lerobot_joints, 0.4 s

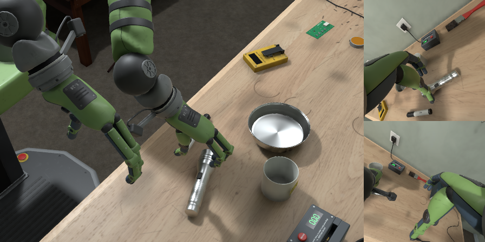R joints -33 25 -12 95 -42 38 45, 669 -81 296, 0 0 -100, 100 0 0, 118, tips 15 -28 141, 23 110 144, 6 110 144. L joints -4 46 21 94 -87 59 88, 707 128 110, -7 18 -98, -94 -33 1, 64, tips 15 -1 145, 23 -80 144, 6 -81 144. Torso joints 516. Camera 1082 -390 904, -42 53 -73, 79 61 -2
{"right_j1.pos": -33.0, "right_j2.pos": 25.3, "right_j3.pos": -12.3, "right_j4.pos": 95.4, "right_j5.pos": -42.0, "right_j6.pos": 37.6, "right_j7.pos": 45.4, "right_grip.pos": 100, "right_thumb_x.pos": 15.1, "right_thumb_y.pos": -27.7, "right_thumb_z.pos": 140.8, "right_index_x.pos": 23.2, "right_index_y.pos": 110.2, "right_index_z.pos": 143.8, "right_middle_x.pos": 6.2, "right_middle_y.pos": 110.4, "right_middle_z.pos": 143.8, "left_j1.pos": -3.5, "left_j2.pos": 46.3, "left_j3.pos": 21.0, "left_j4.pos": 93.9, "left_j5.pos": -86.6, "left_j6.pos": 59.3, "left_j7.pos": 87.5, "left_grip.pos": 54, "left_thumb_x.pos": 15.3, "left_thumb_y.pos": -1.3, "left_thumb_z.pos": 145.1, "left_index_x.pos": 22.9, "left_index_y.pos": -80.3, "left_index_z.pos": 143.8, "left_middle_x.pos": 6.0, "left_middle_y.pos": -80.6, "left_middle_z.pos": 143.6, "t1.pos": 516.4}

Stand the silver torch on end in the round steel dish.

{"right_j1.pos": -33.0, "right_j2.pos": 25.3, "right_j3.pos": -12.3, "right_j4.pos": 95.4, "right_j5.pos": -42.0, "right_j6.pos": 37.6, "right_j7.pos": 45.3, "right_grip.pos": 100, "right_thumb_x.pos": 15.1, "right_thumb_y.pos": -27.7, "right_thumb_z.pos": 140.8, "right_index_x.pos": 23.2, "right_index_y.pos": 110.1, "right_index_z.pos": 143.8, "right_middle_x.pos": 6.2, "right_middle_y.pos": 110.4, "right_middle_z.pos": 143.8, "left_j1.pos": -4.9, "left_j2.pos": 50.0, "left_j3.pos": 19.7, "left_j4.pos": 91.0, "left_j5.pos": -87.7, "left_j6.pos": 60.0, "left_j7.pos": 89.2, "left_grip.pos": 55, "left_thumb_x.pos": 15.3, "left_thumb_y.pos": -0.8, "left_thumb_z.pos": 144.9, "left_index_x.pos": 23.0, "left_index_y.pos": -80.8, "left_index_z.pos": 143.9, "left_middle_x.pos": 5.9, "left_middle_y.pos": -81.2, "left_middle_z.pos": 143.8, "t1.pos": 516.5}
